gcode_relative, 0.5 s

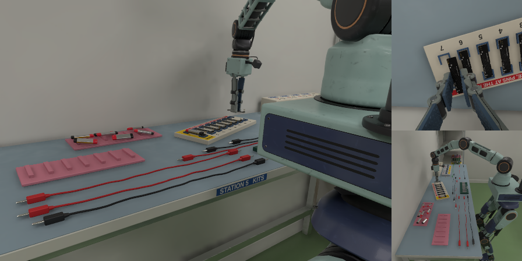R 622 -305 68, 0 1 -100, -31 95 1, 16. Base. Camera -188 500 284, 77 -58 -27, -60 -80 4

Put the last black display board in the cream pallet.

G91 G1 X3.5 Y-12.9 Z-8.7 A-0.1 B0.2 C0.4 S11.5
